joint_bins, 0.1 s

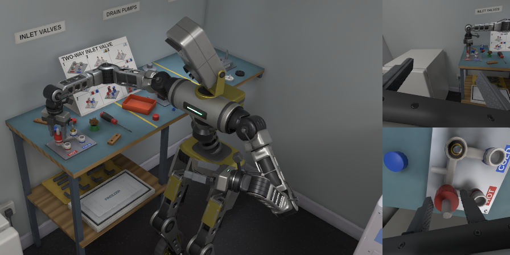R joints 46 78 -43 86 -98 93 162, 402 -509 57, 0 0 -100, -38 92 0, 48. L joints 17 48 19 115 -55 75 -59, 388 229 304, 28 -96 -7, -91 -25 -34, 110. Torso joints 423. Base. Camera 1215 811 1154, -66 -49 -57, -64 76 8

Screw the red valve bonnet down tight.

128 128 128 128 128 127 88 110 128 128 128 128 128 128 128 255 128 128 128 128
